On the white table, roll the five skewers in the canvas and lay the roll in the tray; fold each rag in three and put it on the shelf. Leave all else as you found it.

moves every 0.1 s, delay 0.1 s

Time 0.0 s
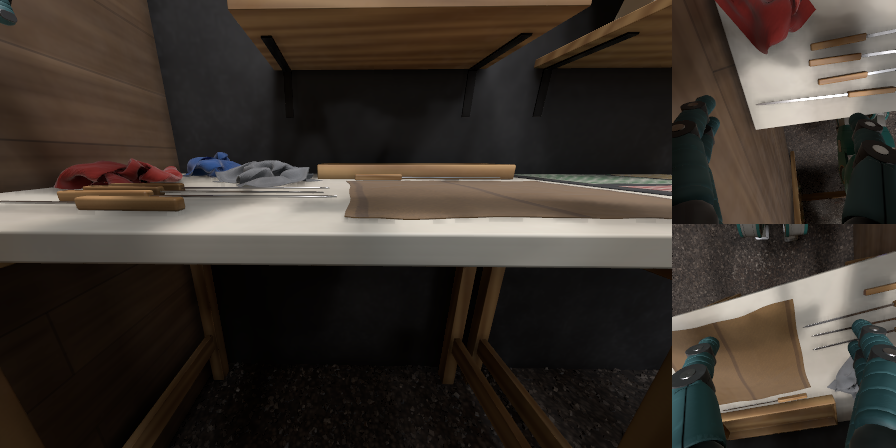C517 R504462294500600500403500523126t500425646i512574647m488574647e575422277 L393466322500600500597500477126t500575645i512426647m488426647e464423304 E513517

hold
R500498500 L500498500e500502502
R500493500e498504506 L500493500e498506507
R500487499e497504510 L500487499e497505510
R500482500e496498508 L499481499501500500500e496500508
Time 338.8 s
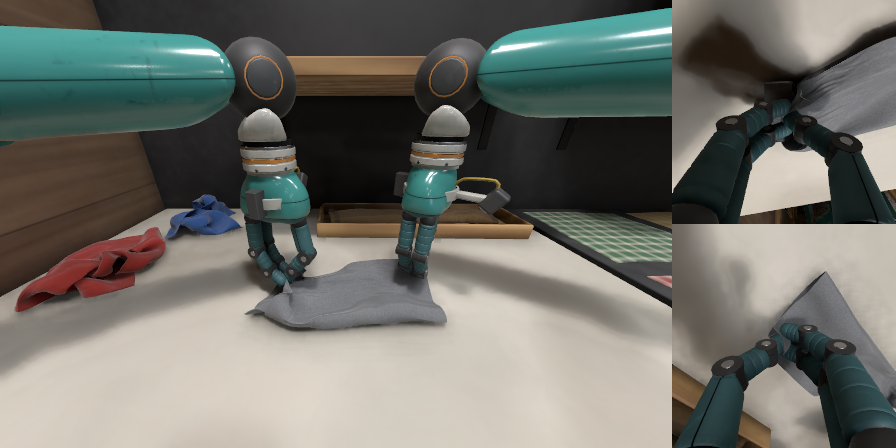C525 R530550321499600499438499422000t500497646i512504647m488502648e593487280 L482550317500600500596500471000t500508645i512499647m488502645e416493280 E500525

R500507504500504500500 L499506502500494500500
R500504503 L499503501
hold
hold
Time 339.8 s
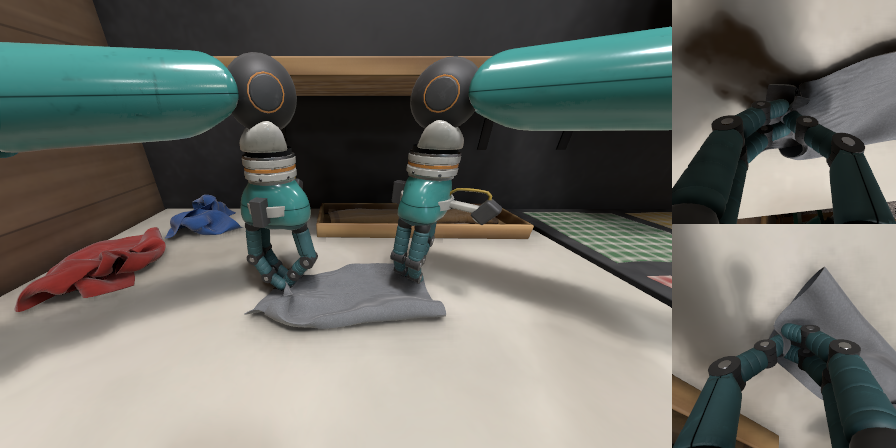C525 R530553322500600500436499423011t500485644i512515646m488513646e593490281 L482553317500600500597500475011t500516645i512488646m488489646e417496280 E500525

R500500498t500486501i500513501m500515501 L500500499t500513501m500483501
Rt500494500i500506500m500507500 Lt500505500i500492500m500492500
R499500499i500501500m500501500 L500500499i500498500
R499500499t500501500 L500500499
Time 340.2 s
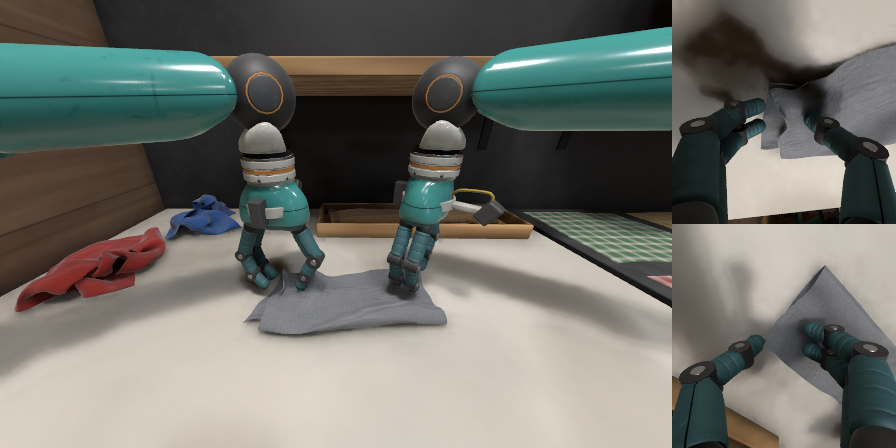C525 R530553321500600500436499423038t500472645i512527647m488526646e593490280 L482553317500600500597500475038t500528646i512473646m488473647e416496280 E500525

hold
R500501498 L500501499
hold
hold
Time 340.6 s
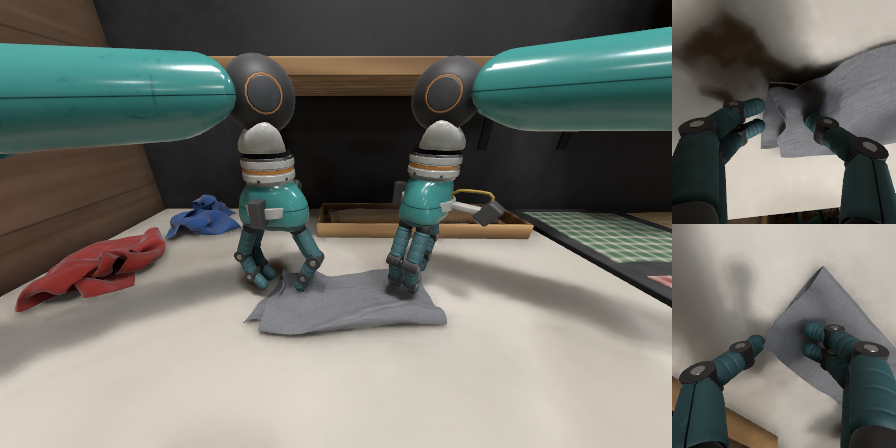C525 R530554321500600500437499423037t500473645i512527647m488526646e594491280 L482554316500600500597500475038t500528646i512473646m488473646e416496280 E500525

hold
R501498500 L497499500500499500500
R502497501500501500500 L494499500500497500500
R503495502500502500500 L489499499500496500500
R503493502500503500500 L486499499500495500500
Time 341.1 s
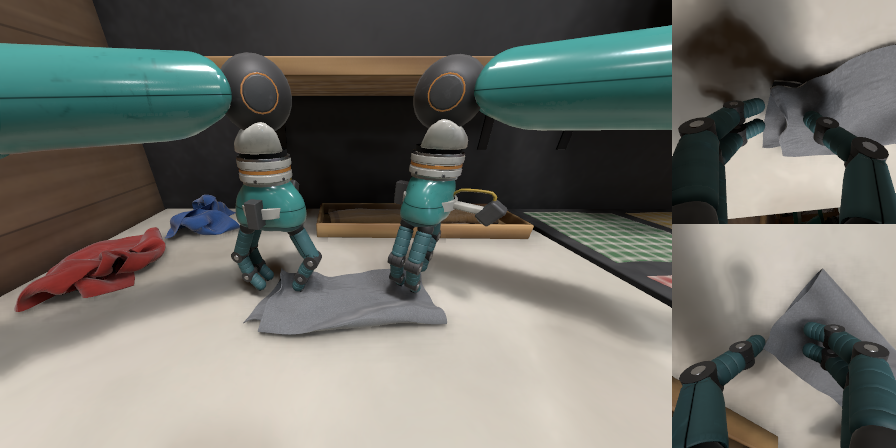C525 R531553321500600500436499423037t500473645i512527647m488526646e594490280 L480553316500600500597500477038t500528646i512473646m488473646e414496279 E500525

R503491501500505500500 L484497499500495500500
R504491500500508500500 L485495499500495500500
R504490499500512500500 L486493499500496500500
R504489497500514500500 L488492499500497500500
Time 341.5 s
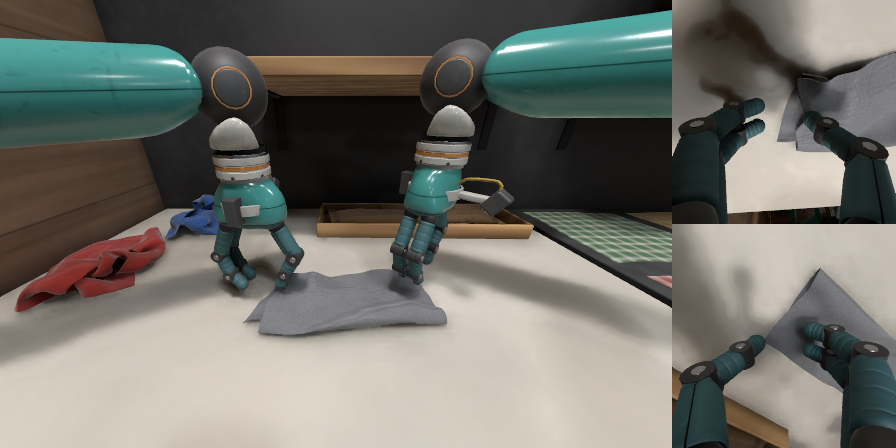C525 R533548321499600500426499432037t500473645i512527647m488526646e596488280 L472551316500600500599500485038t500528646i512473646m488473646e408495277 E500525

R502490496500515500500 L492491499
R500491496500515500500 L495490499500498500500e494492500
R499492496500515500500 L499489498
R498493496500516500500 L502489498500498500500
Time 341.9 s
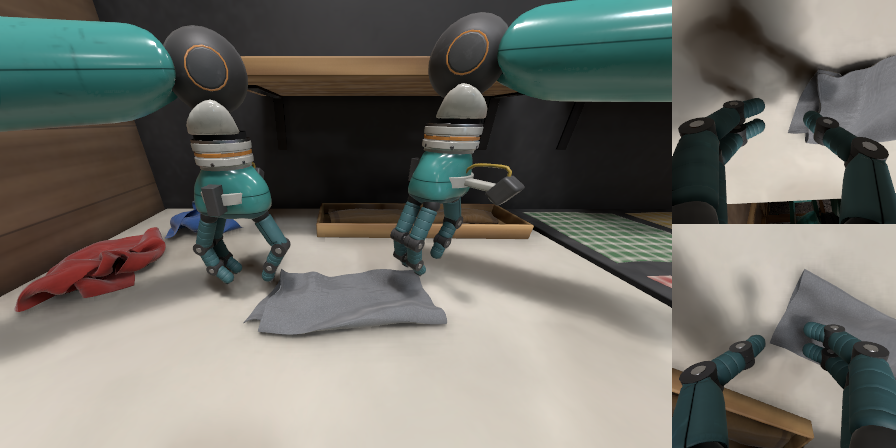C525 R533545320499600500414499448037t500473645i512527647m488526646e597487280 L470548315500600500599500488038t500528646i512473646m488473646e406493277 E500525

R498494496500516500500 L503489498
R498494495500515500500 L503489499500499500500
R498494495499515500500 L503489499500498500500
R497494496499514500500 L503489498
